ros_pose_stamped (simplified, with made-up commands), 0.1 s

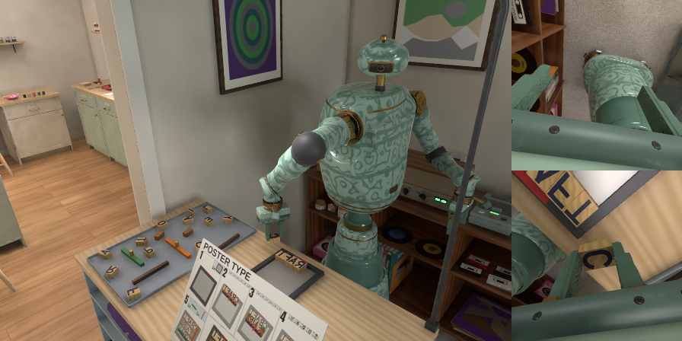R -35 -476 939, 0 1 -100, -39 -92 -1, 39. L 330 207 839, 0 0 -100, 0 -100 0, 110. Base. Camera 771 -1206 1711, -70 57 -42, 65 76 -4
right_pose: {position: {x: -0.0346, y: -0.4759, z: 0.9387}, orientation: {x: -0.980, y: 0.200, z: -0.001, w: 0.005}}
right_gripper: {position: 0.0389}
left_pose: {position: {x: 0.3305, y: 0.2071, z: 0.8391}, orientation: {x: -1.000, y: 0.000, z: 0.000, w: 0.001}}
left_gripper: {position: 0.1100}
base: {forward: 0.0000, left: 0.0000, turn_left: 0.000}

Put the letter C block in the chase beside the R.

right_pose: {position: {x: 0.0297, y: -0.4767, z: 0.9389}, orientation: {x: -0.994, y: 0.109, z: -0.001, w: 0.005}}
right_gripper: {position: 0.0299}
left_pose: {position: {x: 0.3302, y: 0.2072, z: 0.8391}, orientation: {x: -1.000, y: 0.000, z: 0.000, w: 0.000}}
